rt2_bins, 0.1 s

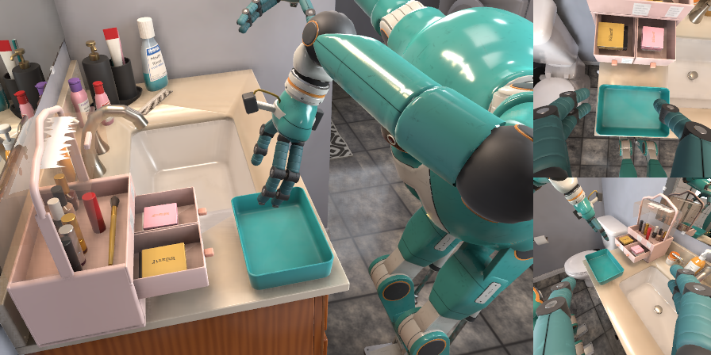R 371 -160 313, 49 73 -49, 85 -51 9, 126, tips 0 -75 146, 12 74 147, -12 74 147. L 472 175 197, 43 -2 -90, 0 -100 2, 88, tips 0 53 145, 12 -52 147, -12 -52 147. Camera 573 783 642, -14 -80 -59, -98 20 -5

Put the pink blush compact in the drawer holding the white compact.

0 128 128 128 128 128 128 0 128 128 128 128 128 128 128 128 128 122 131 131 126 128 127 62 128 128 128 128 127 128 128 128 128
